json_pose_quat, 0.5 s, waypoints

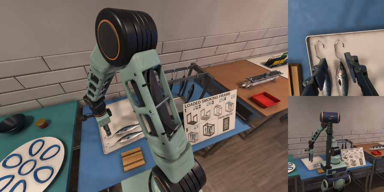R 399 210 119, 1 3 -100, 96 28 2, 43. Base. Head -19 44. Camera -2 108 743, 68 -24 -69, -33 -94 0
{"arm": {"position": [0.399, 0.210, 0.119], "rotation": [0.004, -0.600, -0.800, -0.017], "gripper": 0.043}, "base": [0.000, 0.000, 0.000], "head": [-0.336, 0.765]}

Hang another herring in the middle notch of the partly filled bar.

{"arm": {"position": [0.403, 0.237, 0.064], "rotation": [-0.024, -0.666, -0.743, -0.057]}}
